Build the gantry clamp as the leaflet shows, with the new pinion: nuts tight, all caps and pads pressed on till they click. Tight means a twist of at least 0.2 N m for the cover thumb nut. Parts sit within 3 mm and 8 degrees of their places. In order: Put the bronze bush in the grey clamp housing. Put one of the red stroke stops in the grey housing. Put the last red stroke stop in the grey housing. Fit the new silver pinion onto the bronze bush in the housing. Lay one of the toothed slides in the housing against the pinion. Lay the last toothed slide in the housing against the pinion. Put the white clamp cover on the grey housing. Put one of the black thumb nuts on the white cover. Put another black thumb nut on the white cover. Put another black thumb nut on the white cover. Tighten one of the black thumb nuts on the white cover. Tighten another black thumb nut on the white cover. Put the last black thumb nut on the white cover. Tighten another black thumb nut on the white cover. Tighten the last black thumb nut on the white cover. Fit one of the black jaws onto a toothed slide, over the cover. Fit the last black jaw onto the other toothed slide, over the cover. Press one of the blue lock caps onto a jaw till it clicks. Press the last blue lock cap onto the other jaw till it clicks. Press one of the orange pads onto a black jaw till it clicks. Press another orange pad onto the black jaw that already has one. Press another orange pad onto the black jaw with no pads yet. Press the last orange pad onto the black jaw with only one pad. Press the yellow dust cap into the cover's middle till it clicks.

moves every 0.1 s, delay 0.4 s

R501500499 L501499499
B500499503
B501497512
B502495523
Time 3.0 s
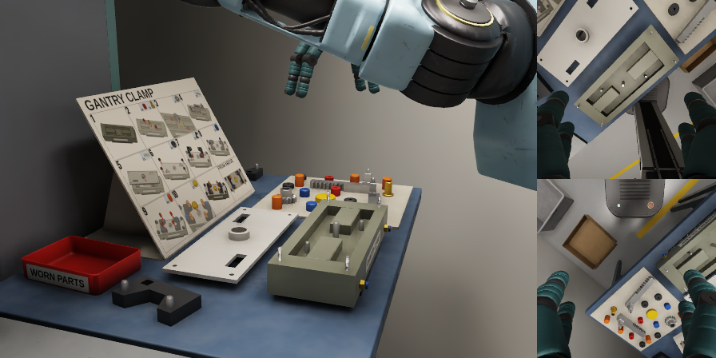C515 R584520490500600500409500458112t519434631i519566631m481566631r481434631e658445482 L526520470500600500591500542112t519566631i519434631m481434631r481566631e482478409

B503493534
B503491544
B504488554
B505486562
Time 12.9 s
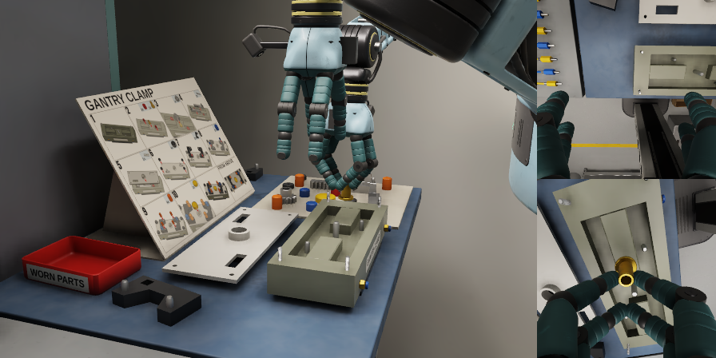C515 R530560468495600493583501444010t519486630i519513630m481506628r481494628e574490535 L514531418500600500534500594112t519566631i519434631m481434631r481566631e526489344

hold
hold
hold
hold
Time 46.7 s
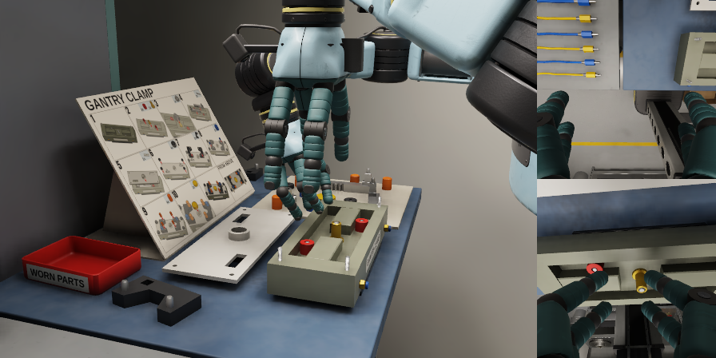C515 R517565462534593485541500591036t518474631i519526631m481524631r481476631e558511519 L510531387500600500534500594112t519566631i519434631m481434631r481566631e541504323

R498506578505510507500
R498506578505511507500
R498506578506511507500
R498506575506510506500
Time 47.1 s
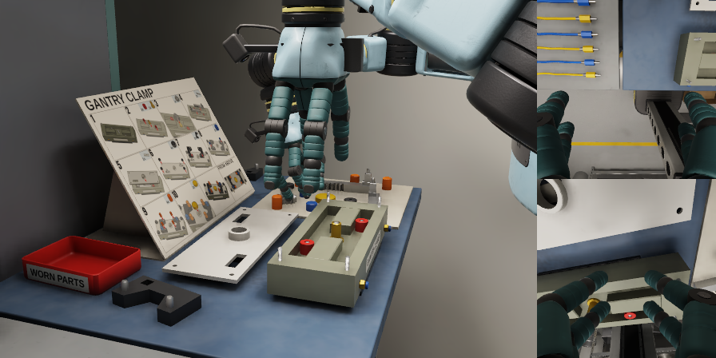C515 R516567489523596485553500585036t518474631i519526631m481526631r481474631e569509536 L510531387500600500534500594112t519566631i519434631m481434631r481566631e541504323

R499506569506509506500
R499509552505507504500
R500511534504505503500e506501504
R500509516
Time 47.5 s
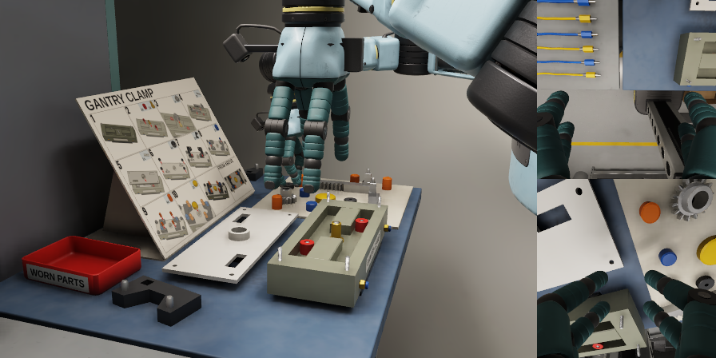C515 R515569512515598488562501578036t518474631i519526631m481526631r481474631e580510546 L510531387500600500534500594112t519566631i519434631m481434631r481566631e541504323

hold
hold
R501500500
hold
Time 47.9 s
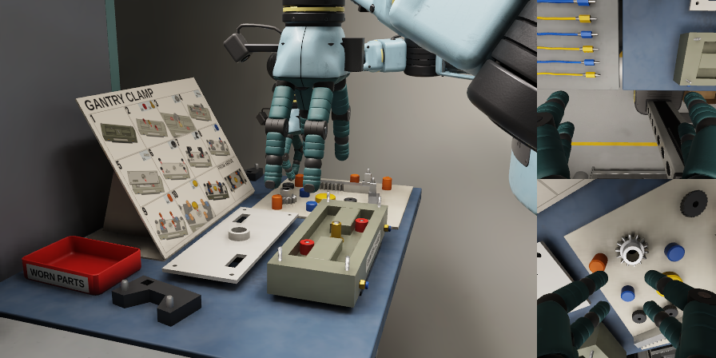C515 R514572535508599492570500571036t518474631i519526631m481526631r481474631e586511549 L510531388500600500534500594112t519566631i519434631m481434631r481566631e541504323

hold
R501504500
R501510500500500501500
R501517500
R501521500
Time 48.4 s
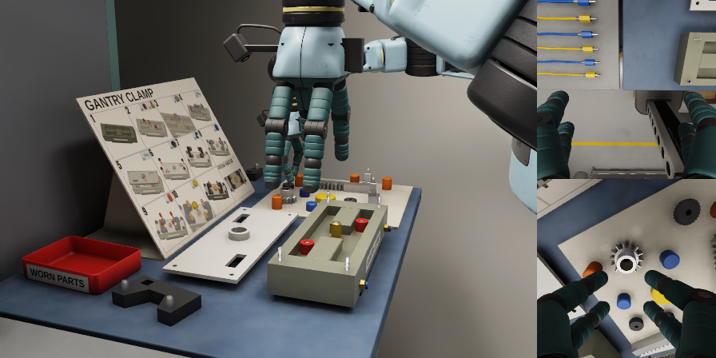C515 R514574537507600494571500571036t518474631i519526631m481526631r481474631e586511550 L510531387500600500534500594112t519566631i519434631m481434631r481566631e541504323

R501520500
R502516500t500505500i500495500m500495500r500505500
R501509500
Rt500505500i500495500r500505500
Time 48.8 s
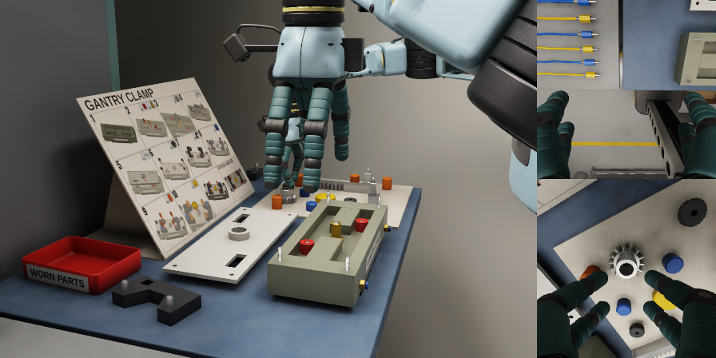C515 R514577537506600494571500571036t518474631i519526631m481526631r481474631e586512550 L510531387500600500534500594112t519566631i519434631m481434631r481566631e541504323

R501501500t500505500i500495500m500495500r500505500
Rt500501500i500499500m500499500r500501500
Rt500504499i500493498m500493498r500507498
Rt500509497i500485495m500487495r500514495
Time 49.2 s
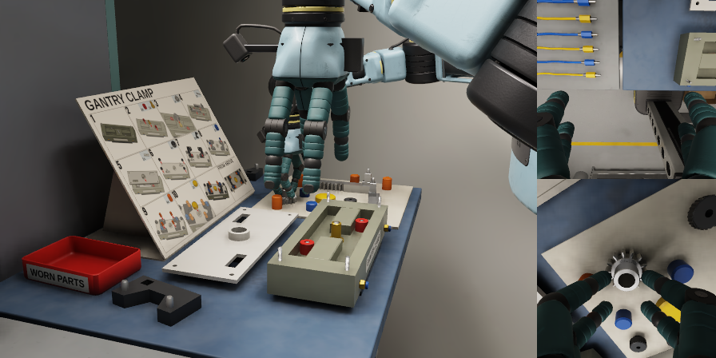C515 R514583537506600494571500571030t518477631i519523631m481523631r481477631e586514550 L510531387500600500534500594112t519566631i519434631m481434631r481566631e541504323

Rt500514495i500478491m500480492r500520492
R501498500
R501491500t500514495i500479491m500489496r500511496
R501482499r500507497
R503467492m500493497
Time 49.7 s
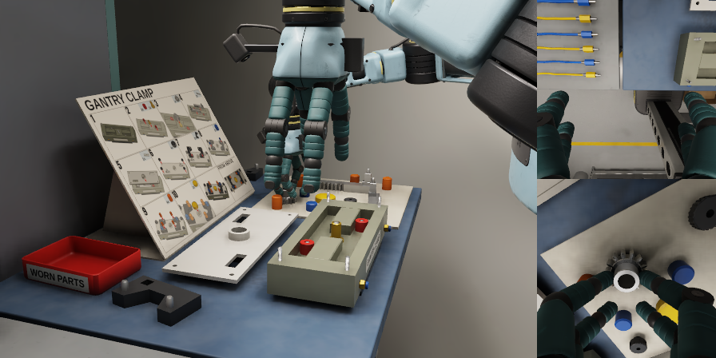C515 R514583537506600494571500571021t518481631i519519631m481515629r481485629e586515550 L510531387500600500534500594112t519566631i519434631m481434631r481566631e541504323

R505457483500501500500
R509458466500502500500
R512467449500504500500
R515479436500504500500e493488495
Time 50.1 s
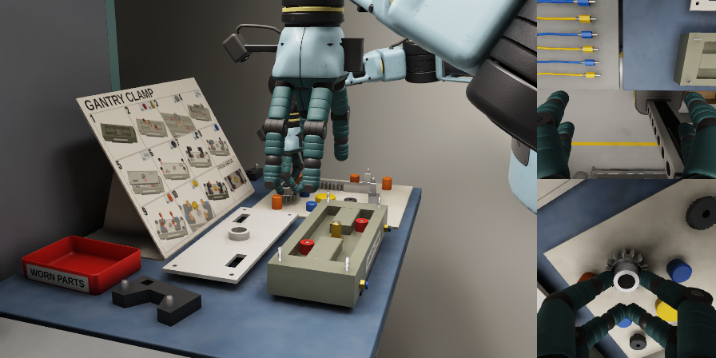C515 R514581537506600493571500571020t518482630i519518631m481506626r481494626e586514550 L510531387500600500534500594112t519566631i519434631m481434631r481566631e541504323

R516488429500505499500e488491492
R517492425500505499500e484491489
R518494424499505499500
R518494424499505500500
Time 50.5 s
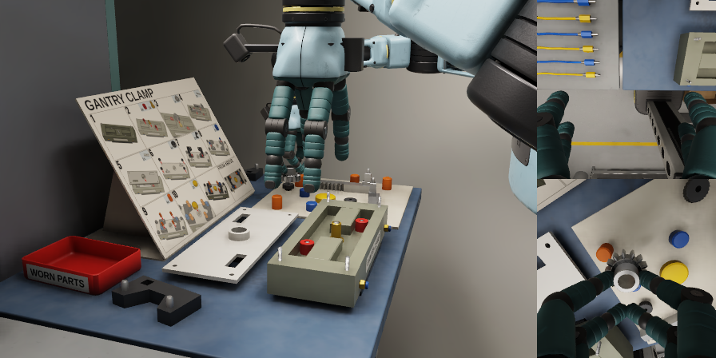C515 R516568527505600494572501569020t518482630i519518631m481506626r481494626e587509550 L510531387500600500534500594112t519566631i519434631m481434631r481566631e541504323

R518494425499505500500
R518494425499505500500
R518495425499505499500
R518496427499505499500e468492465
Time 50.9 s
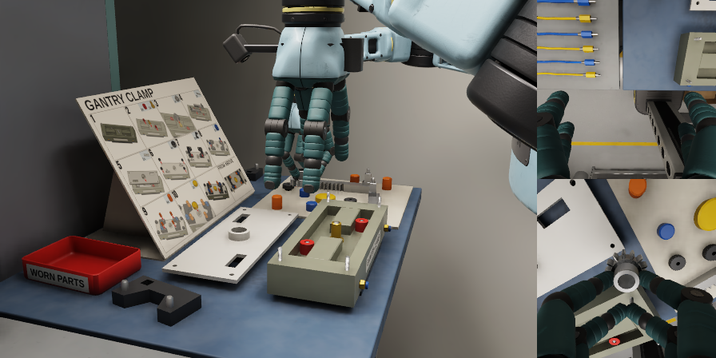C515 R521564503505600494576500565020t518482630i519518631m481506626r481494626e583506547 L510531387500600500534500594112t519566631i519434631m481434631r481566631e541504323

R517497433499504500500e471492464
R513503451499503500500
R509509470
R505510486
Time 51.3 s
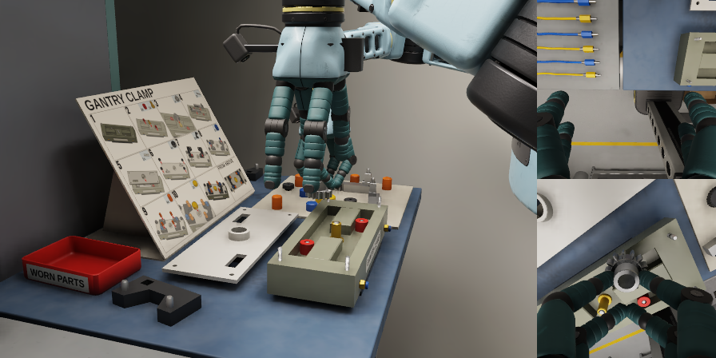C515 R526562477505600494580500560020t518482630i519518631m481506626r481494626e573503539 L510531387500600500534500594112t519566631i519434631m481434631r481566631e541504323

hold
hold
hold
hold
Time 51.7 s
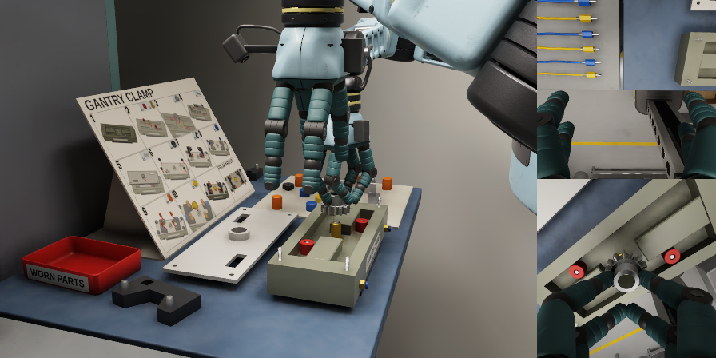C515 R530563458505600494582499557020t518482630i519518631m481506626r481494626e565502529 L510531387500600500534500594112t519566631i519434631m481434631r481566631e541504323

R501499500500499500500
R501500501500496501500
R501502501500495501500
R501504500
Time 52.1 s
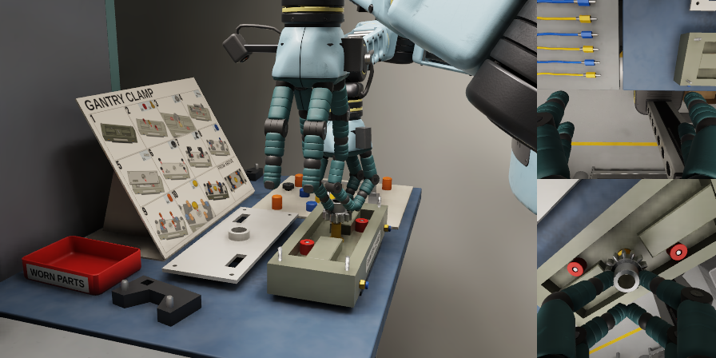C515 R531565457505600493583500556020t518482630i519518631m481506626r481494626e564503528 L510531387500600500534500594112t519566631i519434631m481434631r481566631e541504323

R502505500
R502506500
R502506501
R501506501
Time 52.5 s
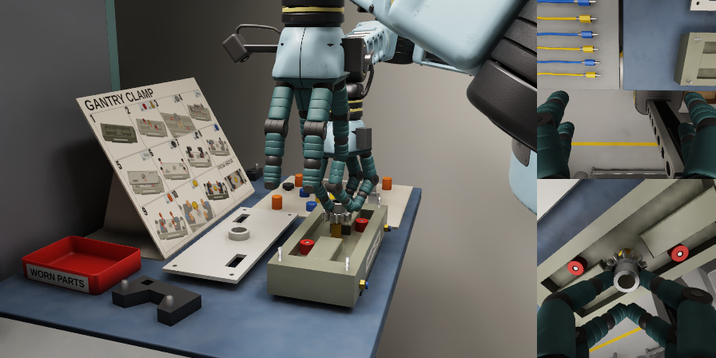C515 R530565457505600493581500559020t518482630i519518631m481506626r481494626e564503528 L510531387500600500534500594112t519566631i519434631m481434631r481566631e541504323

R501506501
R501506500
R501506500
R501506500
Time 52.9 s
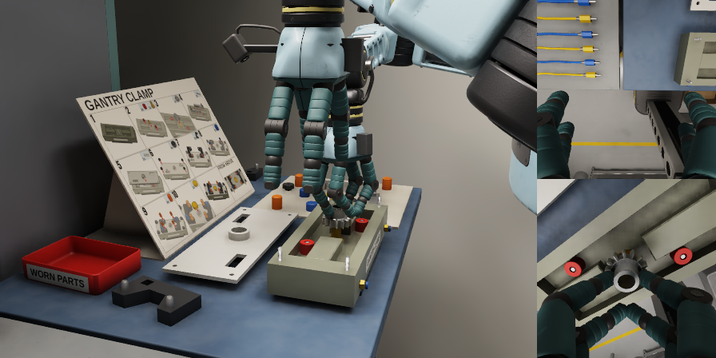C515 R531567457505600493580500560020t518482630i519518631m481506626r481494626e564504528 L510531387500600500534500594112t519566631i519434631m481434631r481566631e541504323

R501506501
R502506501
R502506501
R502506501
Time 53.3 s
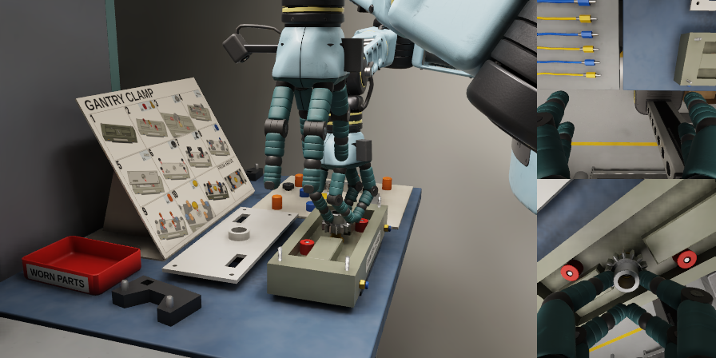C515 R530570457505600493580500560020t518482630i519518631m481506626r481494626e563505528 L510531387500600500534500594112t519566631i519434631m481434631r481566631e541504323

R501505500
hold
hold
hold
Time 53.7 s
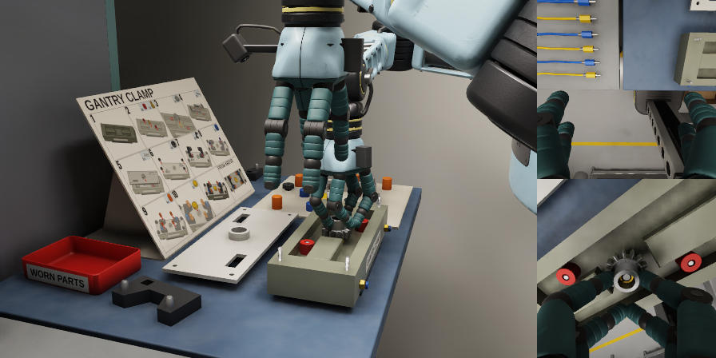C515 R531572457505600493580500560020t518482630i519518631m481506626r481494626e563506528 L510531387500600500534500594112t519566631i519434631m481434631r481566631e541504323

R501501501t500507498i500489497m500496499r500504499
Rt499500500i500501500m500499500r500499500
Rt500498500i500502500m500502500r500498500
R502500501t500496500i500504500m500504500r500496500
R502493501t500493500i500507500m500511502r500489502
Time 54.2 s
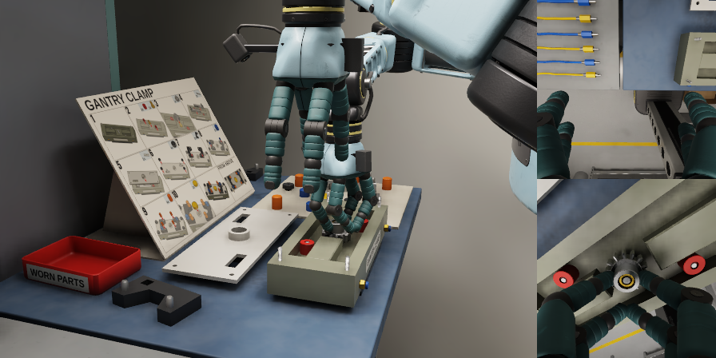C515 R530574457505600493580500560022t518481631i519519631m481507627r481493627e563507528 L510531387500600500534500594112t519566631i519434631m481434631r481566631e541504323

R502484504499501500500t500497500i500502500m500508502r500492502
R505473515499504501500i500501500m500509502r500491502
R510468530499508502500m500507502r500493502
R515476548499514503500m500506502r500494502
R519489562499518504500m500505502
R521499571500520504500r500497501e560500549
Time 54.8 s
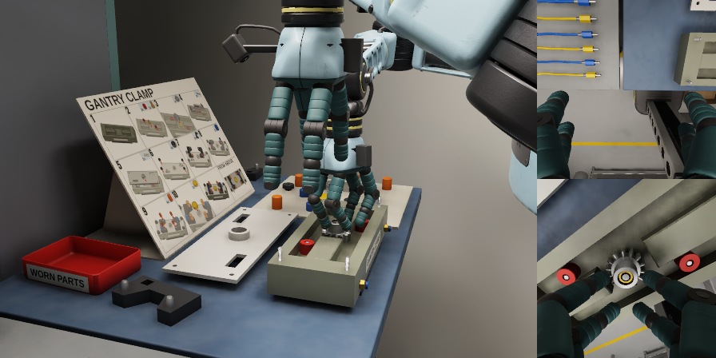C515 R531571458505600493580501560031t518476631i519524631m481515628r481485629e564506528 L510531387500600500534500594112t519566631i519434631m481434631r481566631e541504323

R523503574500520504500t500500501
R523505574501521505500
R523505573501521505500
R523505573501521505500
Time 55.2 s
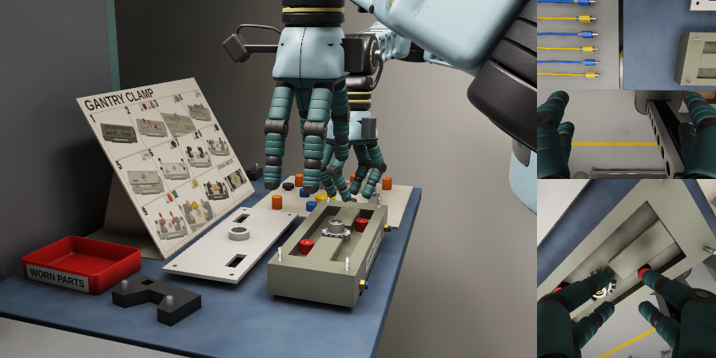C515 R535564474499600491589506546030t518477630i519523631m481521631r481479631e575503541 L510531387500600500534500594112t519566631i519434631m481434631r481566631e541504323

R523505573502521504500
R523506573502521504500
R523506573503521504500
R523506573503521505500
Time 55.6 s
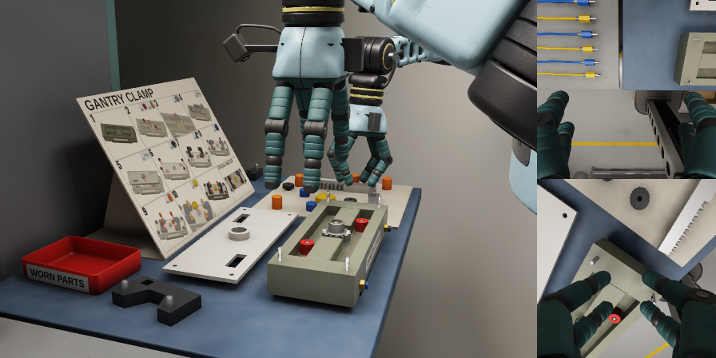C515 R541565496491599492596511525030t518477631i519523631m481522631r481477631e600506555 L510531387500600500534500594112t519566631i519434631m481434631r481566631e541504323

R523505573503521504500
R522505571504521504500
R520505566504519504500
R516508549503515503500
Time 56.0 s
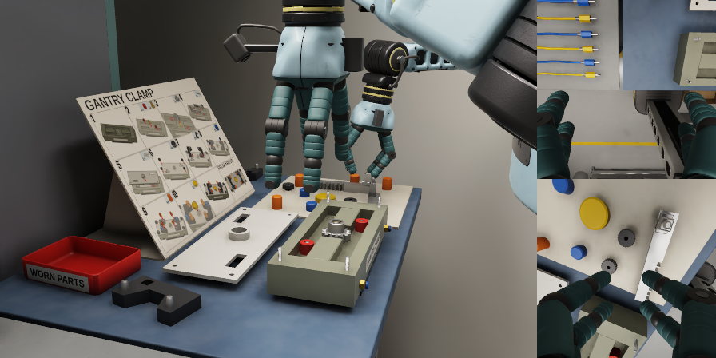C515 R550567524483598496598517498030t518477631i519523631m481522631r481477631e626512558 L510531387500600500534500594112t519566631i519434631m481434631r481566631e541504323

R511511531502509501500
R506509515502505500500
R502505506
hold
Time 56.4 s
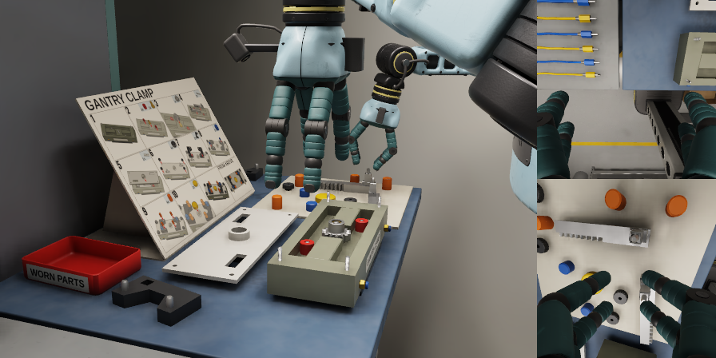C515 R557569548477597504594523476030t518477631i519523631m481522631r481477631e644516555 L510531388500600500534500594112t519566631i519434631m481434631r481566631e541504323

hold
hold
R501504499
R501509499e500504499
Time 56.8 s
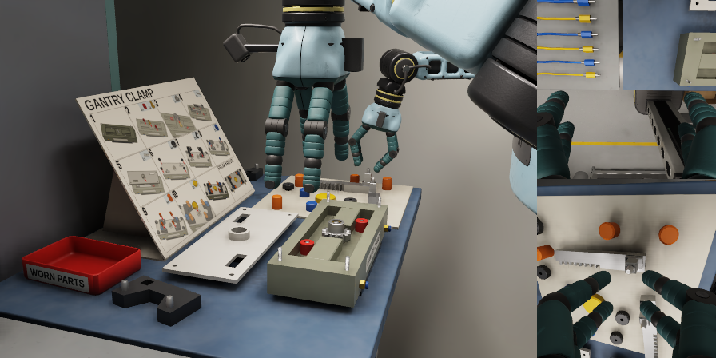C515 R558571554477597507593524471030t518477631i519523631m481523631r481477631e647517553 L510531388500600500534500594112t519566631i519434631m481434631r481566631e541504323

R501517499500501501500
R501521499
R501521499
R501517499
R501510500
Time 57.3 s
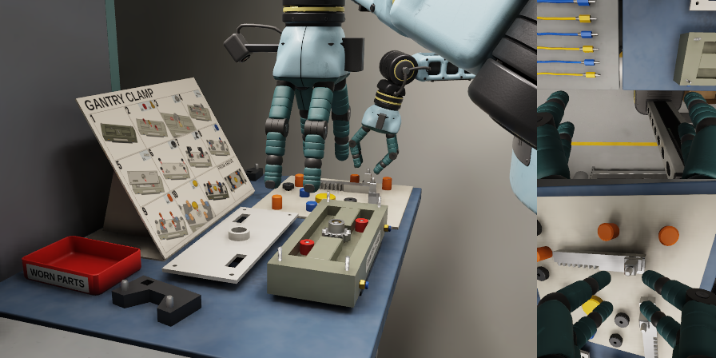C515 R558573554478597507593524471030t518477631i519523631m481523631r481477631e647517553 L510531388500600500534500594112t519566631i519434631m481434631r481566631e541504323

hold
hold
R501500499t500506500i500496500m500495500r500504500
hold
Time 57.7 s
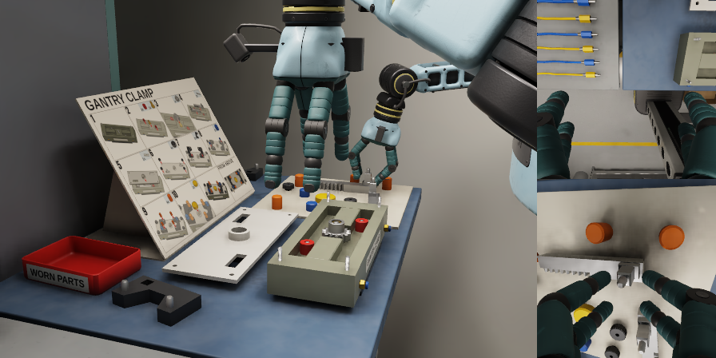C515 R558580554477597507592524470030t518477631i519523631m481523631r481477631e647518553 L510531388500600500534500594112t519566631i519434631m481434631r481566631e541504323

Rt500506499i500496500m500495500r500505500
Rt500506499i500496500m500495500r500504500
Rt500506500i500496500m500495500r500504500
Rt501500500i500496500m500495500r500504500
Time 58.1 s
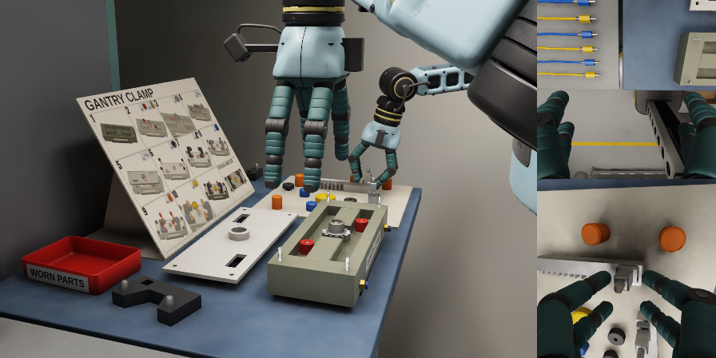C515 R558581554477597507592524470029t518478632i519523631m481522631r481478631e647518553 L510531388500600500534500594112t519566631i519434631m481434631r481566631e541504323

R501499499501500500500i500496500m500495500r500504500
Ri500501500m500495500r500504500
Rm500495500r500504500
Rm500495500r500504500
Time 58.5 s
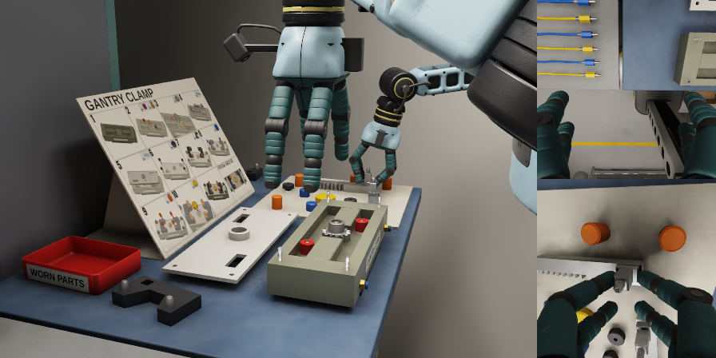C515 R558581554477597507592524470017t518485631i519518631m481516631r481483631e647518553 L510531388500600500534500594112t519566631i519434631m481434631r481566631e541504323

Rm500495500r500504500
Rm500495500r500504500
Rm500497500r500504500
Rm500499500r500501500
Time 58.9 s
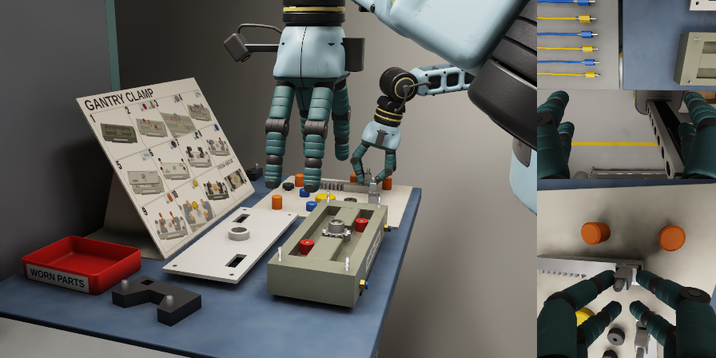C515 R558581553477597508592525470018t519483631i519518631m481510631r481487631e647518553 L510531388500600500534500594112t519566631i519434631m481434631r481566631e541504323

Rt499513495i500481493m500482490r500517491
Rt499524488i500465480m500467475r500532477
Rt500531481i500458469m500459462r500541464
Rt500529482r500540466
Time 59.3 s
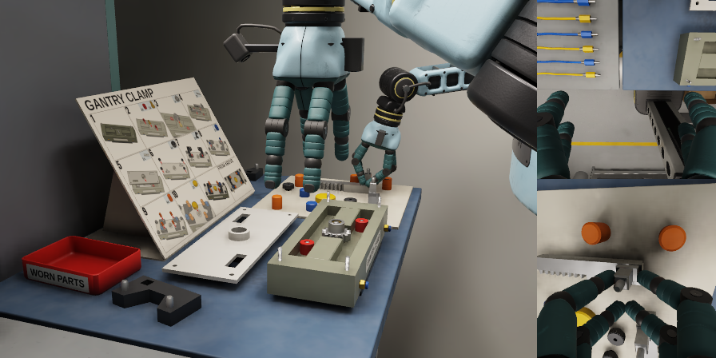C515 R558581554477597508592525470019t519483631i519518631m481506632r481491631e647518553 L510531388500600500534500594112t519566631i519434631m481434631r481566631e541504323

Rt500529482
Rm500461464
hold
hold
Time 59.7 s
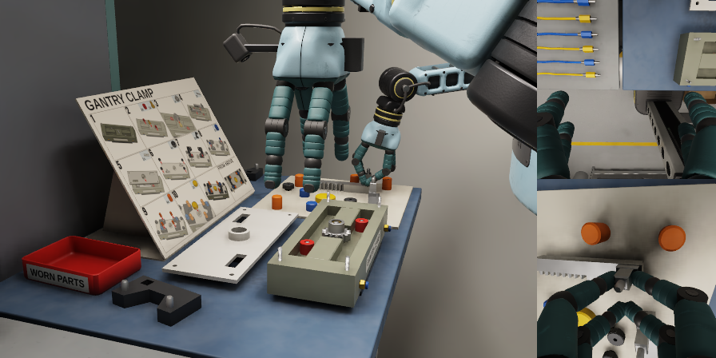C515 R558581554477597508592524470010t518486630i519512629m481503630r481494630e647518553 L510531388500600500534500594112t519566631i519434631m481434631r481566631e541504323

hold
hold
R500499500
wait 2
R500492499
R499483498500499502500
R498469493500495502500
R496459485500491502500t500526485i500460469r500539466
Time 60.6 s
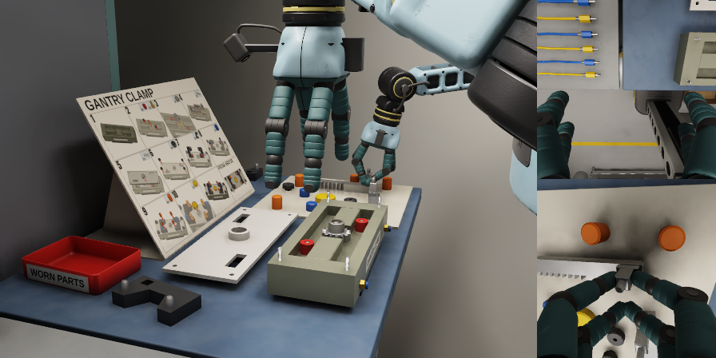C515 R558581554478597508592523470009t518487630i519512629m481503630r481494630e646518554 L510531388500600500534500594112t519566631i519434631m481434631r481566631e541504323

R492456472501482502500
R488462460501475503500
R484472451501468503500
R482481445501465503500i500459468
